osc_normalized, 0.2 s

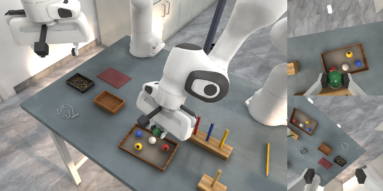R 638 -157 359, 0 4 -100, 71 -70 -3, 80. L 531 138 144, 38 -1 -93, -7 -100 -1, 27. Camera 879 391 717, -53 -48 -70, -67 74 0

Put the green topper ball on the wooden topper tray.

[0.000, 0.000, 0.000, 0.000, 0.000, 0.000, -1.00, 0.058, 0.010, -0.245, -0.015, -0.021, 0.144, 1.00]
